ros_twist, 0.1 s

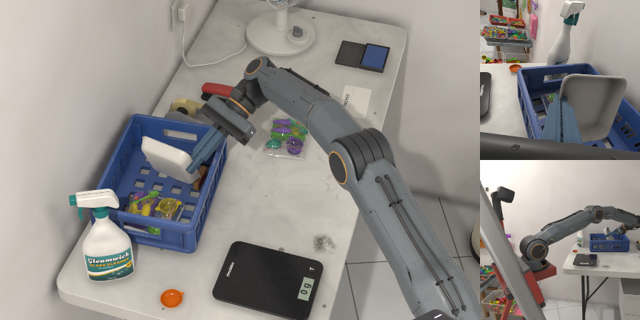R 824 197 880, -23 83 -50, 94 33 11, 1. Camera -367 701 2219, 62 -33 -71, -46 -89 1

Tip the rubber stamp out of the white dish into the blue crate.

twist: {linear: {x: 0.000, y: 0.000, z: 0.000}, angular: {x: 0.00, y: 0.00, z: 0.00}}
gripper: {position: 0.000}
